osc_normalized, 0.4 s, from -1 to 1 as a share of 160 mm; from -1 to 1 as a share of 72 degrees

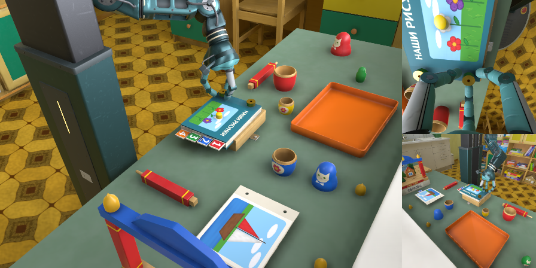R 216 -219 75, 0 0 -100, 42 91 0, 33, tips 0 -25 152, 21 12 152, -21 12 152. Base. Camera -545 -761 670, 60 50 -63, 60 -80 -7

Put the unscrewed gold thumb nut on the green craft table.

[0.005, -0.002, 0.001, -0.001, 0.005, -0.665, 0.58, 0.000, 0.017, 0.000, -0.019, -0.010, 0.001, 0.014, -0.011, 0.001, 0.000, 0.000, 0.000]
